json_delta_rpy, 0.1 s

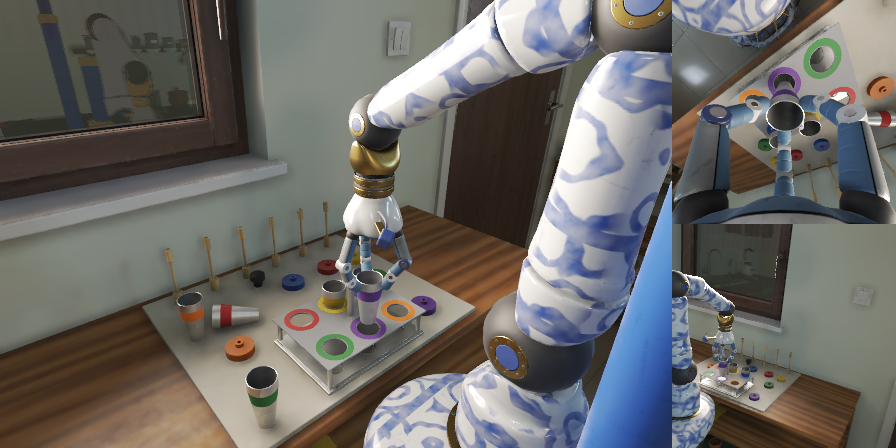R 325 -1 163, 0 0 -100, 90 44 0, 38, tips 0 -26 146, 24 14 146, -23 14 146. Base. Camera -76 410 522, 69 -59 -42, -65 -76 0

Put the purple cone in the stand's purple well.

{"arm": {"position": {"x": 0.6, "y": 0.1, "z": -1.8}, "grip": 0.15, "thumb": {"thumb_x": 0.0, "thumb_y": -0.4, "thumb_z": 1.0}, "middle": {"middle_x": -1.4, "middle_y": 0.7, "middle_z": 0.9}}}
